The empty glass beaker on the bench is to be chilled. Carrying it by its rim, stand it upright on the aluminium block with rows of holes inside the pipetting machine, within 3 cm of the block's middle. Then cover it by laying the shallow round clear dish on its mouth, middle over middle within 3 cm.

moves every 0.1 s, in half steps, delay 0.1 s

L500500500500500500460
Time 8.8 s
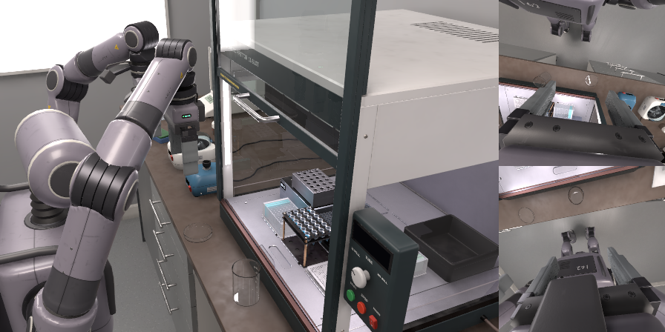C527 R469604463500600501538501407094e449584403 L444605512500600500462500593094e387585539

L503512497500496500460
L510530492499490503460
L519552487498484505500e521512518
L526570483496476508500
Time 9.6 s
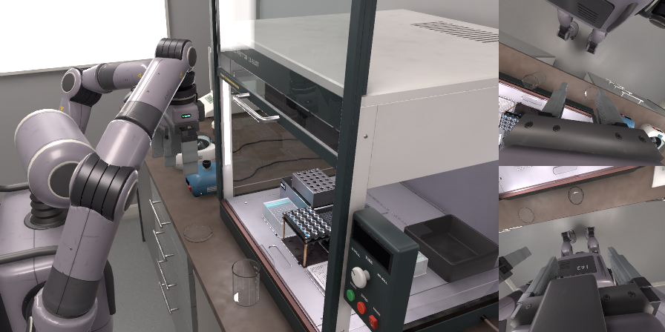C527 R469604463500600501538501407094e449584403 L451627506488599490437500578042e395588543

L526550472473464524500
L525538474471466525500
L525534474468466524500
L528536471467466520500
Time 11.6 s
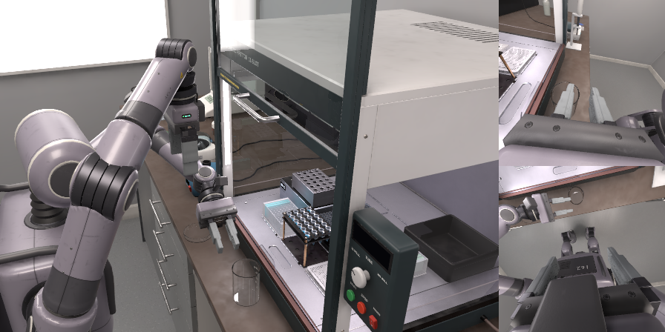C527 R469604463500600501538501407094e449584403 L491670478532541415406500465031e418624564

L499502498
L504508488
L510516473
L513524466
L515532465
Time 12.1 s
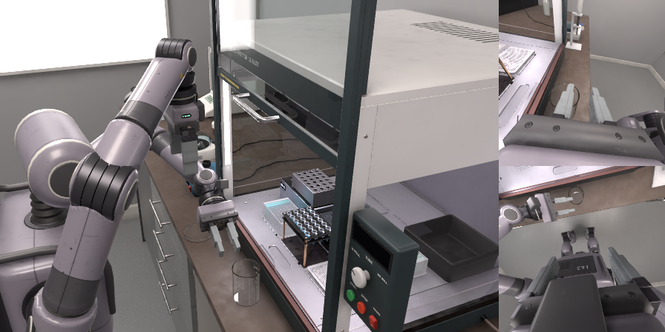C527 R469604463500600501538501407094e449584403 L492672476532541415406500465031e421625563

L512540473
L507542478
L504532488
L502520495
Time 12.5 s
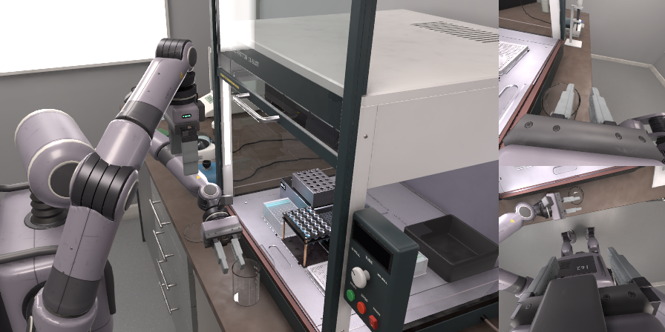C527 R469604463500600501538501407094e449584403 L495680469532541415406500465031e427631560

hold
L500504500
L500502500498500501470
hold
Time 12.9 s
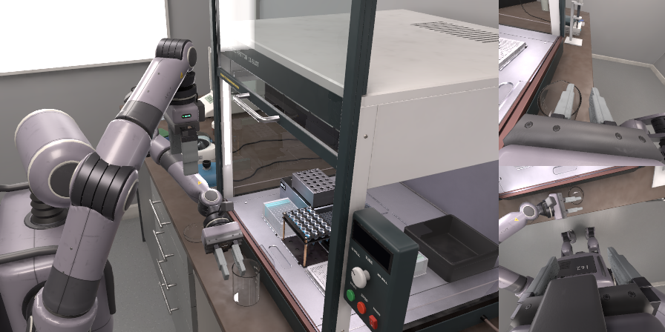C527 R469604463500600501538501407094e449584403 L495683469532541415406500465031e428633560

L501498502500500500500
hold
hold
hold
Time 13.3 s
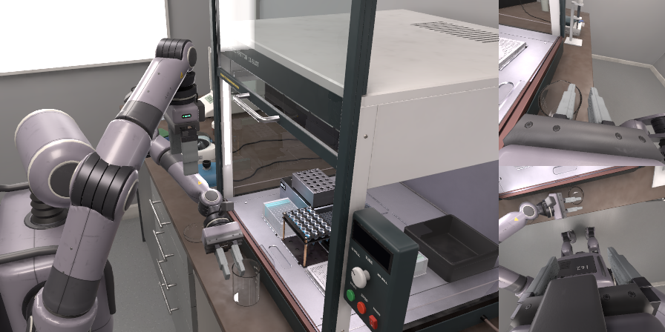C527 R469604463500600501538501407094e449584403 L495683469532540414406500465011e428633560

hold
hold
L500492500
L500476500500498500500
